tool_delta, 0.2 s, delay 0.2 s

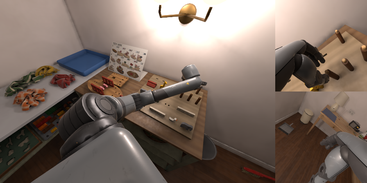R 562 272 -192, 0 100 0, 86 0 -50, 96, tips 17 -13 122, 29 106 123, 6 107 125, -18 107 121. L 357 492 513, 0 100 0, -55 0 -84, 31, tips 17 -23 124, 26 -70 125, 6 -71 124, -13 -40 67. Base. Head 52 46. Camera 613, 0 72 70, 100 0 0

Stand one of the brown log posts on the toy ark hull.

R500500500t500500500 L500502511500500500501t500500500i500500500m500501500r500500500 B500500500
